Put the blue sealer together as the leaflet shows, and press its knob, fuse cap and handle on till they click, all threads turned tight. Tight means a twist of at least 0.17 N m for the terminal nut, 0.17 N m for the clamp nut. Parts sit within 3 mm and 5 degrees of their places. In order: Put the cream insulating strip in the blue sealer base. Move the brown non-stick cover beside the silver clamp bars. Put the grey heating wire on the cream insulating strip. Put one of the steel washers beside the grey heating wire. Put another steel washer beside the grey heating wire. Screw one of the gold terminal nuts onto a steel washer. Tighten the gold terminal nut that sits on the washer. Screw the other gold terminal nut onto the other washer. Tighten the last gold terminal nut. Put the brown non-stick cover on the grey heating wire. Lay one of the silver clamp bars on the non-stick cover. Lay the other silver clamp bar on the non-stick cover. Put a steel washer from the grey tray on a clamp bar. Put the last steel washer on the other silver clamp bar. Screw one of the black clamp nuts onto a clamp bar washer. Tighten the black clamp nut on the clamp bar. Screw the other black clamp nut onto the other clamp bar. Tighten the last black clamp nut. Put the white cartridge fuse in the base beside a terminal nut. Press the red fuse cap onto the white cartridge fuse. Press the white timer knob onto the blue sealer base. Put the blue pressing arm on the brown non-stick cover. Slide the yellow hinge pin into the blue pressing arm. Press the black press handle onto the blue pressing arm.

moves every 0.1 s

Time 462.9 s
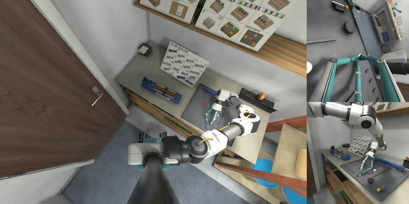C568 R626770302475562426408461498000t500496698i505503699m495503698e634670285

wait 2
Rt500503499i495497498m504497499
Rt500506498i492495497m506496497
hold
Rm506496497
hold
R499494499503498500500
R499487499508496499500
R499484496518491499500
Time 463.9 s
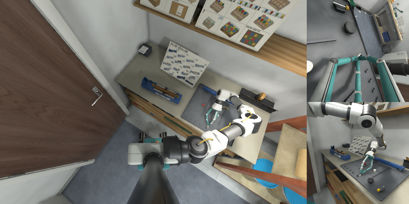C568 R627769302477565427408461495000t500495700i505503700m495503700e635669282

R498486491529485498500
R496490486539479498500
R495493484544477498500
R494494483545476498500
R494496483545476498500t500505498e493474391
